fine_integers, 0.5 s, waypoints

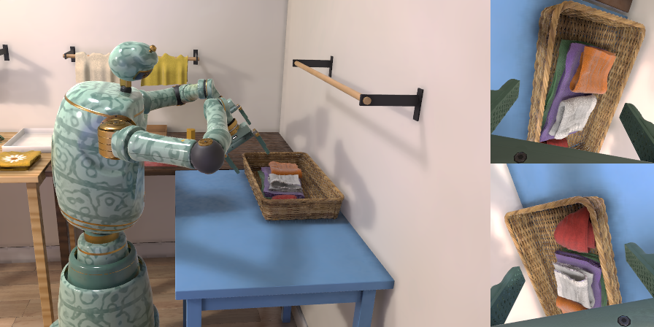R 523 -150 213, 58 -2 -81, -81 4 -58, 110. L 524 215 217, 59 -3 -80, 80 -3 60, 110. Base. Camera 246 -1609 715, 16 93 -33, 99 -16 4
52339,-15049,21274,-18289,19072,-6008,10967,52390,21531,21679,18899,18058,5913,10989,0,0,0

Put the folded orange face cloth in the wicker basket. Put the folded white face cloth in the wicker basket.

50610,-18518,23362,-18281,18538,-6272,10967,49437,19711,24111,18274,17988,6551,10989,2,19,0
